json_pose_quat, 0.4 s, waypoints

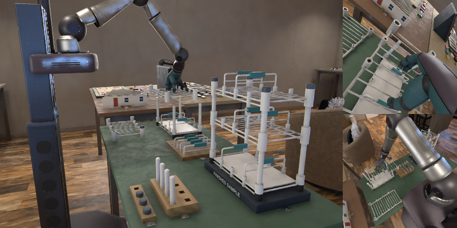R 568 156 256, -1 0 -100, -3 100 0, 65, tips 15 8 124, 24 88 125, 6 87 125, -10 42 56, -22 42 51. Base. Camera 83 -1282 481, 31 92 -23, 95 -32 -1
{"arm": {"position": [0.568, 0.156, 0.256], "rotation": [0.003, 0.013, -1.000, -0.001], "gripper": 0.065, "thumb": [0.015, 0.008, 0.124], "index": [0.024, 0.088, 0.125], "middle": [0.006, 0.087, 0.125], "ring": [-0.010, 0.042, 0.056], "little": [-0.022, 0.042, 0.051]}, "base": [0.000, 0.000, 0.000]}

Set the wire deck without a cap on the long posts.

{"arm": {"position": [0.621, 0.212, 0.248], "rotation": [-0.001, 0.013, -1.000, 0.001], "gripper": 0.050, "thumb": [0.016, 0.023, 0.123], "index": [0.024, 0.080, 0.125], "middle": [0.006, 0.080, 0.124], "little": [-0.021, 0.042, 0.051]}}
